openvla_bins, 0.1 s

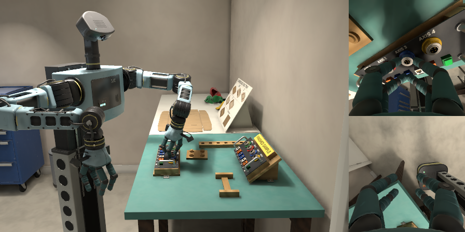R -235 222 933, 3 97 26, -85 -11 52, 38, tips 18 -27 131, 19 27 131, -19 26 131, -19 -26 131. L -22 164 1341, -24 88 42, -56 23 -80, 19, tips 19 18 131, 19 -17 131, -19 -6 127, -19 7 127. Base. Camera 561, -3 -97 -26

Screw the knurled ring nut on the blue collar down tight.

128 128 128 128 128 128 86 128 128 128 128 128 128 128 128 128 128 128 128 130 127 129 129 170 139 9 128 128 128 128 127 129 128 128 128 128 128 128 128 128 128
